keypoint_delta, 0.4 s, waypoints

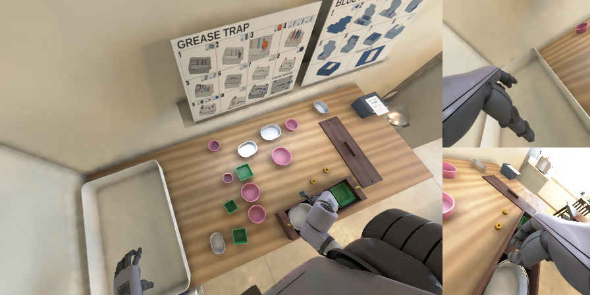R 406 825 91, -3 100 5, 88 0 47, 15, tips 15 32 125, 22 62 125, 5 62 126, -11 40 66, -27 37 59. L -265 730 -144, -7 99 11, 51 12 -85, 96, tips 15 12 123, 26 -105 124, 5 -106 125, -16 -106 122, -40 -102 103. Base. Head -31 68. Camera 1731, 0 92 38, 100 0 0

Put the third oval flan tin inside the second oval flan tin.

R420511623530502511518495512t500500500i500500500r500500499l500500499 L500500500 E501500
